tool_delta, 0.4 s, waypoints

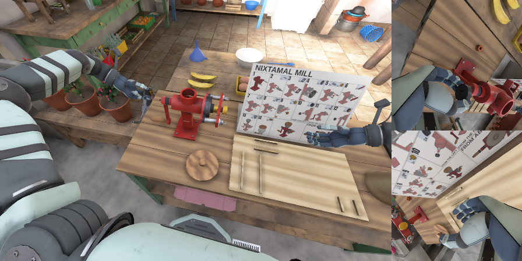R 396 420 291, -97 0 23, 4 98 18, 44, tips 12 11 105, 18 68 105, 3 68 105, -10 68 102. L -187 405 468, 96 4 -29, -1 -98 -18, 25, tips 13 -19 104, 20 -57 105, 5 -56 105, -8 -37 47. Base. Camera 607, 0 82 57, 100 0 0

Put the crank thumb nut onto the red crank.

R500500499500500500499t500500500i500500500m500501500r500500500 L493472506496509490485t500490498i499506498m500505498r500500500 B500500500
